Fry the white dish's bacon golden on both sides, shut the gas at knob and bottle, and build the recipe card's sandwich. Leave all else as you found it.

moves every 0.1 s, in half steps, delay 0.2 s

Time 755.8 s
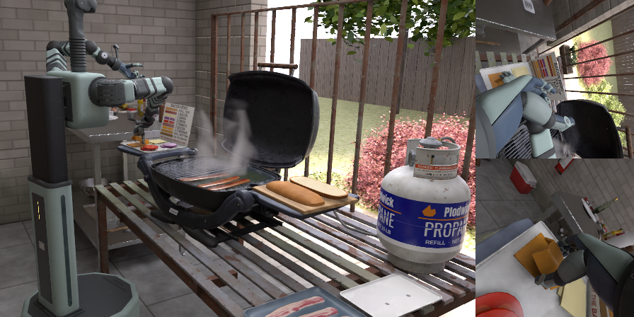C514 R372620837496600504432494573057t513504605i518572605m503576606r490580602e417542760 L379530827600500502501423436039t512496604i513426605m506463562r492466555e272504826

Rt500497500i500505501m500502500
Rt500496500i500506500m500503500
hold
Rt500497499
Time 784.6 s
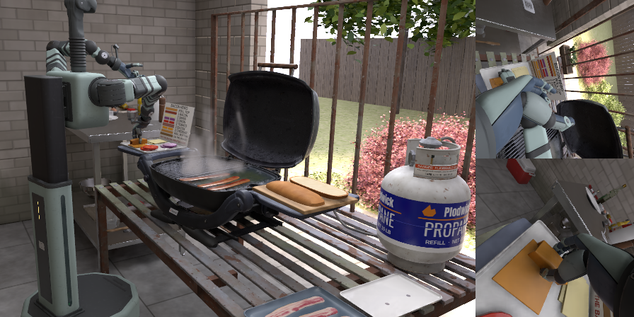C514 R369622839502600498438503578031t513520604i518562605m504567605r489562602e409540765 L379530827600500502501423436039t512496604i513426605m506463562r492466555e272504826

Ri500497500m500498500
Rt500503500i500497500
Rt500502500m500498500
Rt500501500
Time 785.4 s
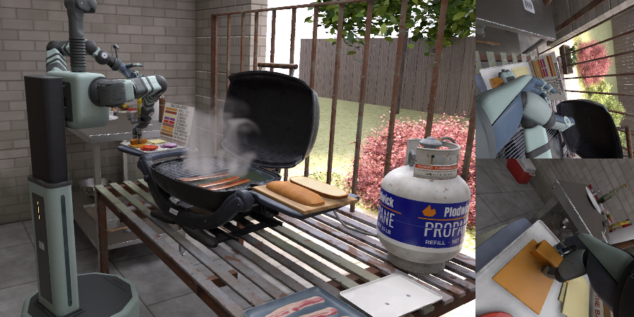C514 R369622839502600498438503578026t513523604i518559605m504564605r489561602e409540765 L379530827600500502501423436039t512496604i513426605m506463562r492466555e272504826

Rt500501500i500501500m500501500
Rt500501500r500501500
Rt501500500m500502500
Rt500499500i500501500m500502500r500502500
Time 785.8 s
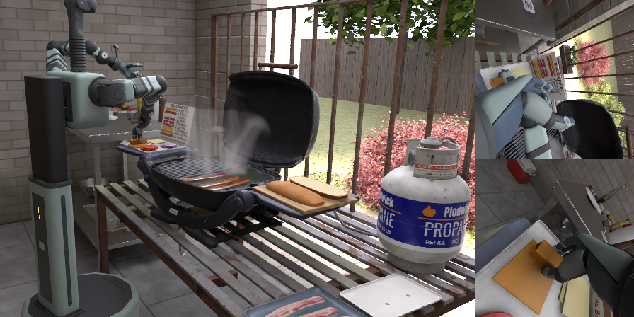C514 R369622839502600498438503578028t513522604i518560605m504564605r489562602e409540765 L379530827600500502501423436039t512496604i513426605m506463562r492466555e272504826

Rt500498500i500501500m500502500r500502500
Rt500497500i500503500m500503500r500503500
Rt500497500i500503500m500501500r500501500
Rt500497500
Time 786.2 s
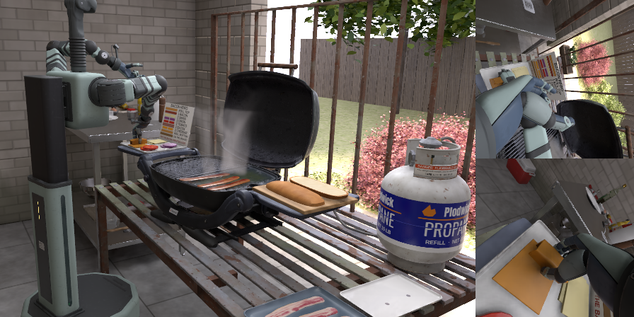C514 R369622839502600498438503578033t513519604i518563605m504567605r489564602e409540765 L379530827600500502501423436039t512496604i513426605m506463562r492466555e272504826

Rt500499500m500498500
Ri500499500m500497500
Rt500501500i500499500
hold
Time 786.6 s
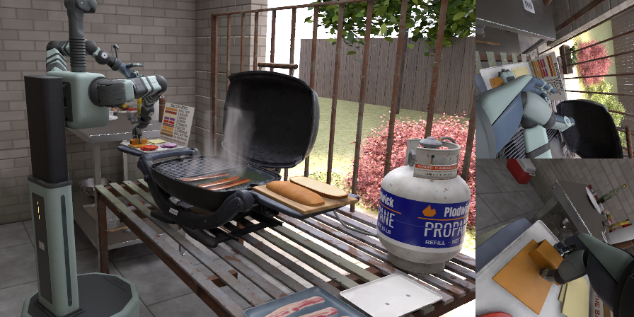C514 R369622839502600498438503578035t513517604i518564605m504566605r489564602e409540765 L379530827600500502501423436039t512496604i513426605m506463562r492466555e272504826

hold
Rt500499500i499498500m500497500r500498500
Rt500504500m500499500r500494500
Rt500506499i499496500m500498500
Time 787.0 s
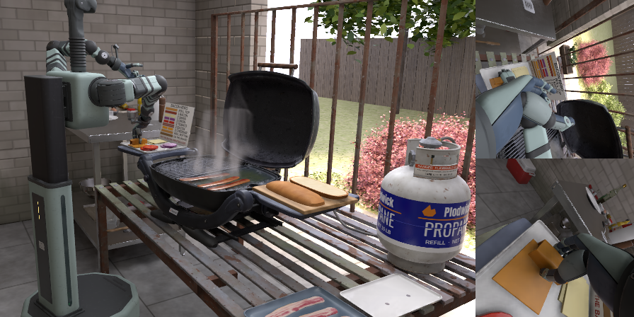C514 R369622839502600498438503578033t513518604i518564605m504564605r489564602e409540765 L379530827600500502501423436039t512496604i513426605m506463562r492466555e272504826

hold
Rt500505499i500497500m500498500r500497500
Rr500497500
Rt500501500
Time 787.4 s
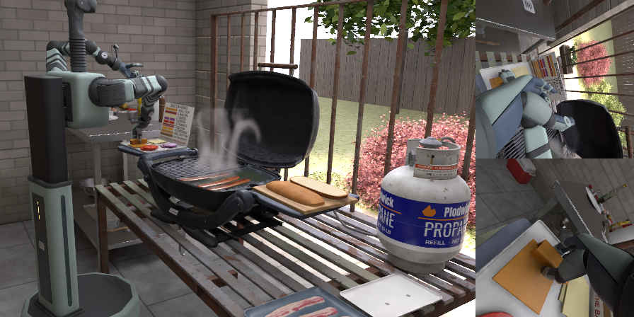C514 R369622839502600498438503578026t513522604i517560605m504562605r489558602e409540765 L379530827600500502501423436039t512496604i513426605m506463562r492466555e272504826

hold
Rr500498500
hold
hold
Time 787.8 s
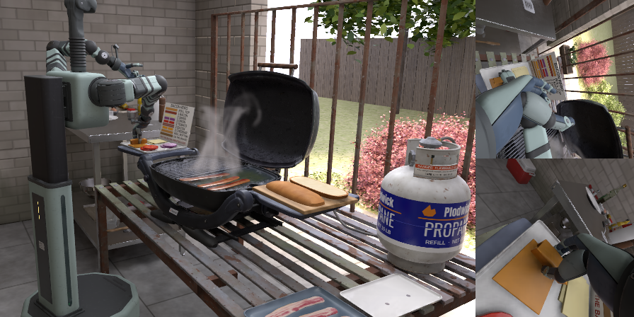C514 R369622839502600498438503578025t513523604i517560605m504561605r489557602e409540765 L379530827600500502501423436039t512496604i513426605m506463562r492466555e272504826

R500496498t500500501m500499500
R500494498
R499490496
R501490496t500501500i500499500
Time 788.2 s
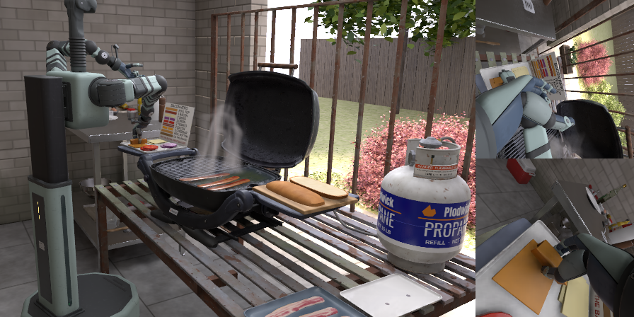C514 R369621839502600498438503578026t513521605i517560605m504560605r489556602e409540765 L379530827600500502501423436039t512496604i513426605m506463562r492466555e272504826

R501488496
R499486496
R500486498
R500488498
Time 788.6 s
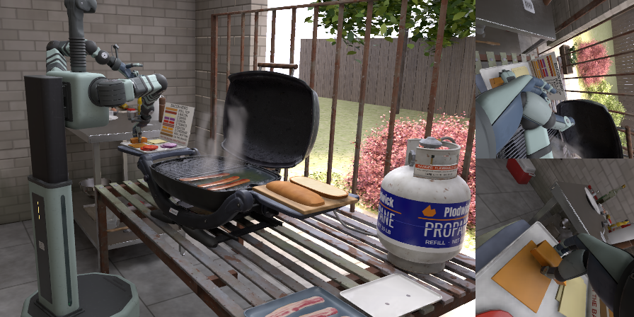C514 R369619839502600498438503578025t513522605i517559605m504560605r489556602e410538764 L379530827600500502501423436039t512496604i513426605m506463562r492466555e272504826

hold
R499496496
hold
hold
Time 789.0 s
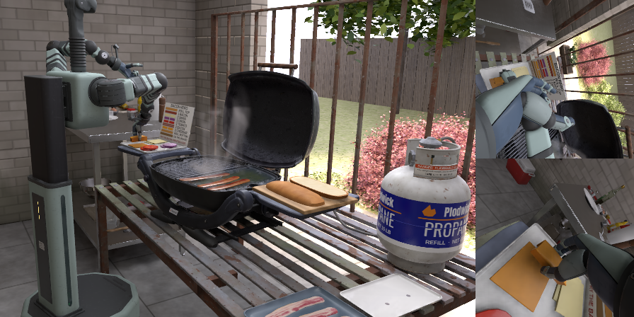C514 R369618839502600498438503578025t513522605i517559605m504560605r489556602e410538764 L379530827600500502501423436039t512496604i513426605m506463562r492466555e272504826

R500488498
R500476498
R501462496e505484495
R507454491500502500500e511482492
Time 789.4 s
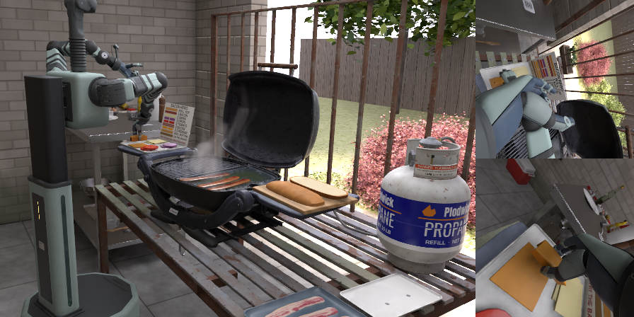C514 R369615839502600498438503578025t513522605i517559605m504560605r489556602e410536764 L379530827600500502501423436039t512496604i513426605m506463562r492466555e272504826

R537460478500512500500e536474474
R568472458500524500500
R588482447502534500500
R596488443502536500500
